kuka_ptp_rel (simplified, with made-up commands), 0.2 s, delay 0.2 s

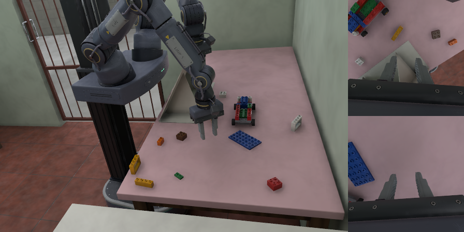R joints 2 55 -14 92 -17 31 51, 502 -266 814, 0 0 -100, -73 -69 0, 38. L joints -38 53 4 87 -22 57 20, 419 -97 977, -1 1 -100, -58 -81 0, 36. Torso joints 574. Base. Camera 809 -1093 1417, -40 77 -50, 91 39 -14

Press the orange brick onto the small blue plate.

R: PTP_REL {A1 9.22, A2 -1.88, A3 3.62, A4 0.00, A5 -4.90, A6 -0.06, A7 -9.83}
L: PTP_REL {A1 -2.43, A2 6.55, A3 2.48, A4 -4.22, A5 -2.47, A6 -0.83, A7 -6.22}
